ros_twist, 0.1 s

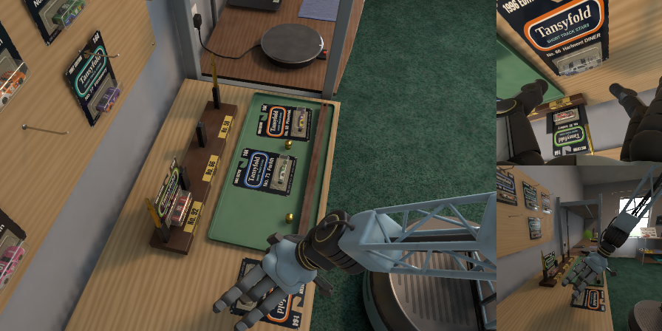R 719 271 867, 53 -3 -85, 40 89 21, 106, tips 0 -66 176, 30 125 156, 0 64 178, -30 125 156. Base. Camera 682 560 1700, 10 -56 -82, -99 -15 -2

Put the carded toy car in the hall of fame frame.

twist: {linear: {x: -0.022, y: 0.029, z: -0.055}, angular: {x: -0.41, y: 0.29, z: 0.86}}
gripper: {position: 0.106}
thumb: {thumb_x: 0.000, thumb_y: 0.000, thumb_z: 0.000}
index: {index_x: 0.000, index_y: 0.000, index_z: 0.000}
middle: {middle_x: 0.000, middle_y: 0.000, middle_z: 0.000}
ring: {ring_x: 0.000, ring_y: 0.000, ring_z: 0.000}
cmd_vel: {linear: {x: 0.000, y: 0.000}, angular: {z: 0.00}}
